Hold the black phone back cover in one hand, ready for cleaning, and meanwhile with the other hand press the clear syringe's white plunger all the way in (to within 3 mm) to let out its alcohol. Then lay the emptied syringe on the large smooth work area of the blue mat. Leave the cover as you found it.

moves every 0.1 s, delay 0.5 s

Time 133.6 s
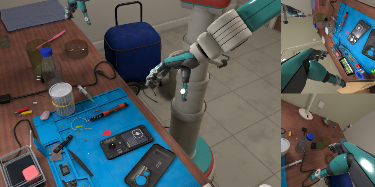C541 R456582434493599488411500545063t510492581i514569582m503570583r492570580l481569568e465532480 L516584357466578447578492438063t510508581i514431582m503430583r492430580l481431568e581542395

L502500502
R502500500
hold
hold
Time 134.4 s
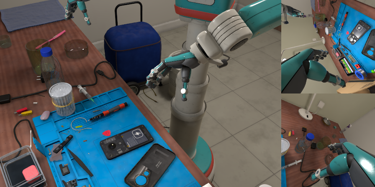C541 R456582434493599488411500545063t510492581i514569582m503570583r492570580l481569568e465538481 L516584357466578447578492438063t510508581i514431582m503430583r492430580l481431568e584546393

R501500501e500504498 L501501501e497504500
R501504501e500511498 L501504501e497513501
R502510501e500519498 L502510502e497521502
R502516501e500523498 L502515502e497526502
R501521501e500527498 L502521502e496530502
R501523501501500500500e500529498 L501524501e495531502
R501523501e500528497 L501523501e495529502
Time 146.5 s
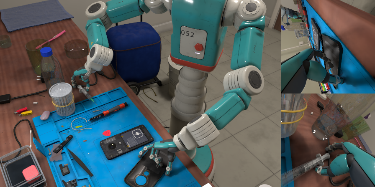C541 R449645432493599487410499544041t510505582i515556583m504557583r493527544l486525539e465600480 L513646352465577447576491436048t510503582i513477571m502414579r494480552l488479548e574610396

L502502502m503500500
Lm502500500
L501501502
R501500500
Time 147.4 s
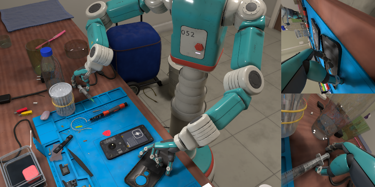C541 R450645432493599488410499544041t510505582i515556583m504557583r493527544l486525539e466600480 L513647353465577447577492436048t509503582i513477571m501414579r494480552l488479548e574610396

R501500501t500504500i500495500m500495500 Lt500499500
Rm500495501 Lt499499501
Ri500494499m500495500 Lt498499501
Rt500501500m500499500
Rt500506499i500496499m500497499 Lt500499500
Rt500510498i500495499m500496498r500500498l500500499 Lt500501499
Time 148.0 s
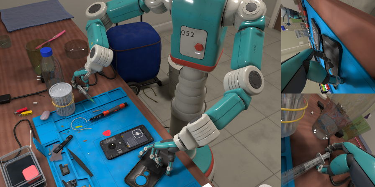C541 R449645432493599488410499544035t510509582i516555583m504553582r493526543l486525539e466601480 L513646353465577447576491436048t511503582i513477571m502415579r494480552l488479548e574610396

Rl500500498 L502499501500500500500
Ri500496499m500493498 Lt500501500
Rr500500498
Rl501500498
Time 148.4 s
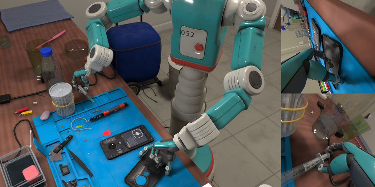C541 R449645432493599487410499544028t510511583i516549582m504550583r493526543l486525539e466601480 L513646353465577447577491436047t509503583i513477571m502415579r494480552l488479548e574610396

Ri499499500r500500498 L501499502t499499500m500499499
Lt499501499m500504502
hold
Lt500499500
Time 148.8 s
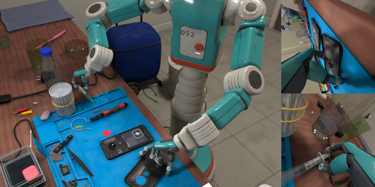C541 R449645432493599487410499544024t510514582i516544582m504551582r493526541l486525537e466601480 L513646352465577447577491436049t509504582i513477571m502414579r494480552l488479548e574610396

Lt501495500
hold
Lt501495500
Lt501495500
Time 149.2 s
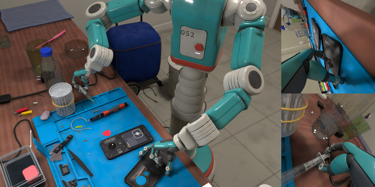C541 R449645432493599487410499544024t510513582i515544582m504550583r493526539l487525535e466601480 L513646353465577447577491436048t509504582i513477571m502415579r494480552l488479548e574610396

hold
Lt500496500
L502499502t501494500
Lt501492500
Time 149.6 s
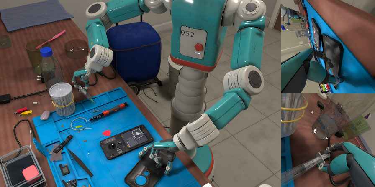C541 R449645432493599487410499544024t510513582i515544582m504550583r493526539l487525535e466601480 L513646353465577447576491436044t509500582i513477571m502415580r494480552l488479548e574610396

Lt502492500
hold
hold
hold
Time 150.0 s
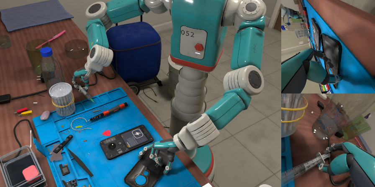C541 R449645432493599487410499544024t510513582i515544582m504550583r493526539l487525535e466601480 L513646353465577447577491436041t509497582i513477571m502415580r494480552l488479548e574610396

hold
hold
hold
hold
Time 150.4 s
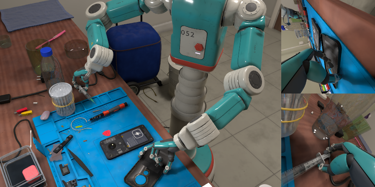C541 R449645432493599487410499544024t510513582i515544582m504550583r493526539l487525535e466601480 L513646353465577447577491436040t509496582i513477571m502415580r494480552l488479548e574610396

hold
hold
hold
hold
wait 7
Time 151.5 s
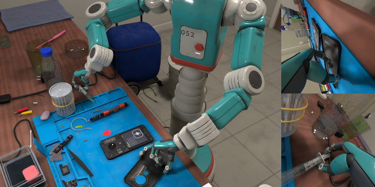C541 R449645432493599487410499544024t510513582i515544582m504550583r493526539l487525535e466601480 L513646353465577447577491436040t510496582i513477571m502415580r494480552l488479548e574610396

Ri500498500r500501499l500501500
hold
hold
hold
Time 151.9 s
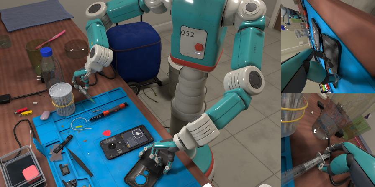C541 R449645432493599487410499544024t510513582i515544582m504550583r493526539l487525535e466601480 L513646353465577447577491436040t510496582i513477571m502415580r494480552l488479548e574610396

hold
hold
hold
hold
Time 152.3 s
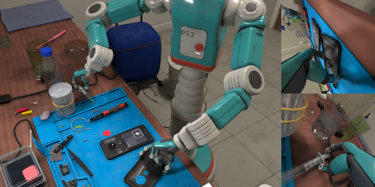C541 R449645432493599487410499544023t510513582i515544582m504550583r494527539l486526535e466601480 L513646353465577447577491436040t510496582i513477571m502415580r494480552l488479548e574610396

hold
hold
hold
hold
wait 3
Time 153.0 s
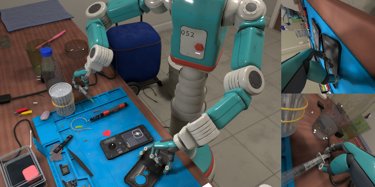C541 R449645432493599487410499544023t510513582i515544582m504550583r494527539l486526535e466601480 L513646353465577447577491436040t510496582i513477571m502415580r494480552l488479548e574610396

hold
hold
hold
hold
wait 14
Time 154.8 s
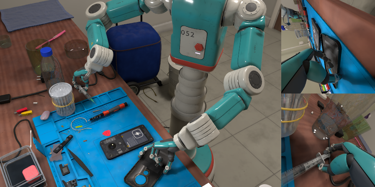C541 R449645432493599487410499544023t510513582i515544582m504550583r494527539l486526535e466601480 L513646353465577447577491436040t510496582i513477571m502415580r494480552l488479548e574610396

R502495501
R504489501 L501498502
R506482501500499500500 L502496502499500501500
R510477498500498500500 L502495502498500502500
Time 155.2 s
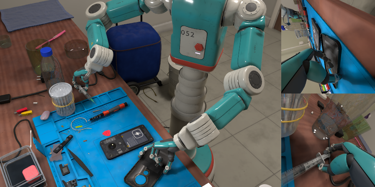C541 R449645432493599487410499544023t510513582i515544582m504550583r494527539l486526535e466601480 L513646353465577447577491436040t510496582i513477571m502415580r494480552l488479548e574610396

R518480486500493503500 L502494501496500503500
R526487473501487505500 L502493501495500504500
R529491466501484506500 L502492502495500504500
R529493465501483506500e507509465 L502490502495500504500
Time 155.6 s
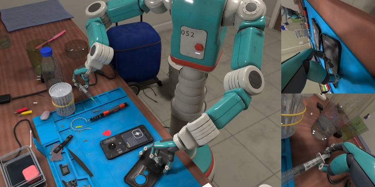C541 R450641432493599487410499544023t510513582i515544582m504550583r494527539l486526535e465599481 L513646353465577447577491436039t511494582i513477571m502414579r494480552l488479548e574610396

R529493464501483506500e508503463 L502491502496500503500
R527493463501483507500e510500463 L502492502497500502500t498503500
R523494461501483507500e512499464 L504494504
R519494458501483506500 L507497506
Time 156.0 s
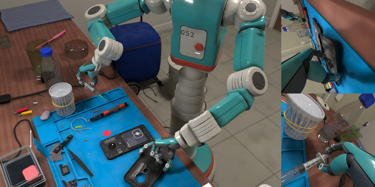C541 R461635420489599487404493526023t510513582i515544582m504550583r494527539l486526535e466602472 L513643353461571442577491437039t511494582i513477571m502414579r494480552l488479548e578611396

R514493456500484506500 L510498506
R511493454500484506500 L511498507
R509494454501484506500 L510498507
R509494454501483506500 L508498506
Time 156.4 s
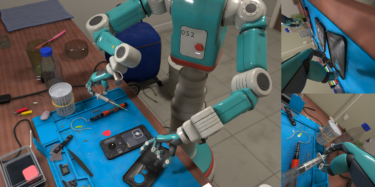C541 R470633406483598486401484504023t510513582i515544582m504550583r494527539l486526535e470603457 L514640353459568439577490437036t510493582i513477571m502418581r494480552l488479548e581612396

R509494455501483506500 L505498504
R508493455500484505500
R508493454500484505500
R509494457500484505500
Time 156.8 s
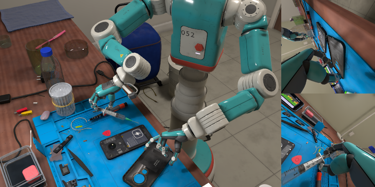C541 R475630386479596483405475481023t510513582i515544582m504550583r494527539l486526535e477601444 L518640355459568439577490437038t510496582i513477571m502418581r494480552l488479548e586613397

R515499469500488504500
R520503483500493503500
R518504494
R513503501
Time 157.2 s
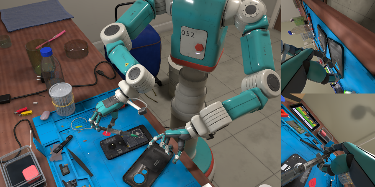C541 R478627363475594478417468455023t510513582i515544582m504550583r494527539l486526535e487598433 L519639356459568439577490437038t510496582i513477571m502418581r494480552l488479548e587614397

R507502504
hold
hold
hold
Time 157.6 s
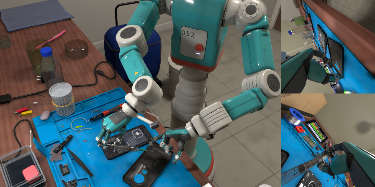C541 R485628355473593476422465448023t510513582i515544582m504550583r494527539l486526535e498596427 L519639356459568439577491437038t510496582i513477571m502418581r494480552l488479548e587614397

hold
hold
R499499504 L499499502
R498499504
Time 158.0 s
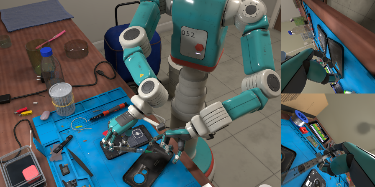C541 R487629355473593476422465448023t510513582i515544582m504550583r494527539l486526535e499597426 L519639356459568439577491437038t510496582i513477571m502418581r494480552l488479548e587614397

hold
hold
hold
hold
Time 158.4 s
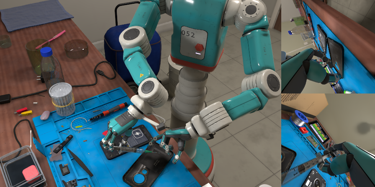C541 R486629355473593476422465448023t510513582i515544582m504550583r494527539l486526535e498597427 L519639356459568439577491437038t510496582i513477571m502418581r494480552l488479548e587614397

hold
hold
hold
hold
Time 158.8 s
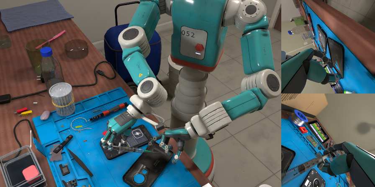C541 R486629356473593476422465448023t510513582i515544582m504550583r494527539l486526535e498597427 L518639356459568439577491437038t510496582i513477571m502418581r494480552l488479548e587614397

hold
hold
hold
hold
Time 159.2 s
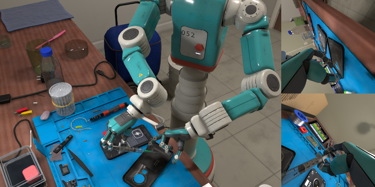C541 R486629356473593476422465448023t510513582i515544582m504550583r494527539l486526535e498597427 L518639356459568439577491437038t510496582i513477571m502418581r494480552l488479548e587614397

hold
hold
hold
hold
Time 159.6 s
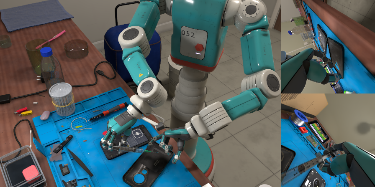C541 R486629356473593476422465448023t510513582i515544582m504550583r494527539l486526535e498597427 L519639356459568439577491437038t510496582i513477571m502418581r494480552l488479548e587614397

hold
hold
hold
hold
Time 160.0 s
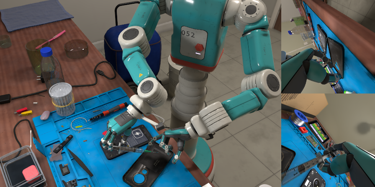C541 R486629356473593476422465448023t510513582i515544582m504550583r494527539l486526535e498597427 L518639356459568439577491437038t510496582i513477571m502418581r494480552l488479548e587614397

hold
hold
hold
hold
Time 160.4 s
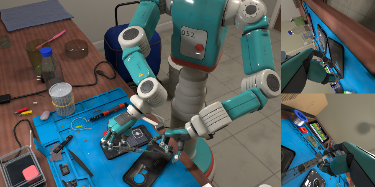C541 R486629356473593476422465448023t510513582i515544582m504550583r494527539l486526535e498597427 L518639356459568439577491437038t510496582i513477571m502418581r494480552l488479548e587614397

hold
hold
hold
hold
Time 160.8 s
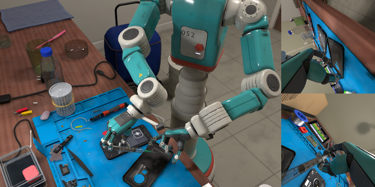C541 R486629356473593476422465448023t510513582i515544582m504550583r494527539l486526535e498597427 L518639356459568439577491437038t510496582i513477571m502418581r494480552l488479548e587614397

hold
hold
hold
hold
